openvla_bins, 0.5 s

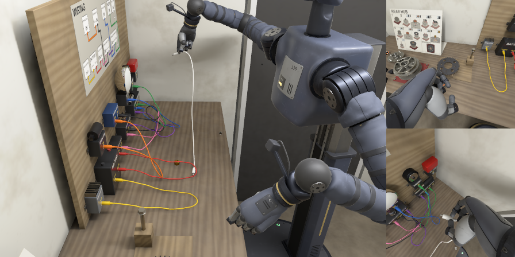R -63 -330 1394, -20 97 10, -19 -14 97, 0, tips 17 39 105, 18 60 108, 7 45 63, -10 43 56, -22 42 51. L 126 219 792, -15 46 87, 84 -40 36, 10, tips 18 -29 107, 17 -65 108, 7 -43 74, -10 -40 66, -21 -39 59. Base. Camera 781, 1 -86 -51

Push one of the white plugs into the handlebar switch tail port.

141 91 212 132 135 150 0 128 128 128 128 128 128 128 128 128 128 128 128 128 128 128 128 128 128 128 128 128 27 128 128 128 128 128 128 128 128 128 128 128 128 128 128 128 128 128 128
